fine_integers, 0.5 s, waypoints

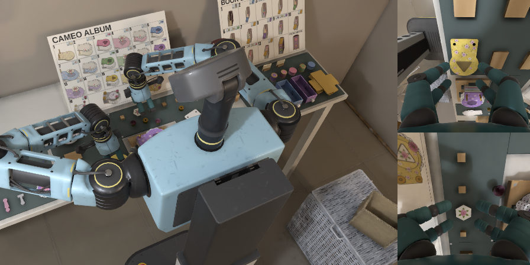R 511 -33 31, 0 -14 -99, -100 0 0, 34, tips 19 -25 110, 19 25 110, -19 25 110, -19 -25 110. L 329 145 70, 0 -21 -98, 100 0 0, 48, tips 19 32 131, 19 -32 131, -19 -32 131, -19 32 131. Base. Camera -371 351 1204, 48 -36 -80, -46 -88 12
51059,-3263,3076,21438,-21535,1448,3442,1858,-2532,10957,1857,2530,10958,-1857,2525,10985,-1857,-2507,10979,32895,14506,6953,21099,21140,-2229,4831,1854,3231,13118,1857,-3220,13147,-1857,-3205,13122,-1857,3151,13141,0,0,0

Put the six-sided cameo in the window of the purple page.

51159,-3454,546,21507,-21424,1585,3445,1858,-2574,10965,1857,2481,10940,-1857,2470,10924,-1857,-2514,10969,32897,14397,6998,21102,21141,-2219,4850,1854,3271,13121,1857,-3204,13164,-1857,-3199,13135,-1857,3157,13152,-6,0,0
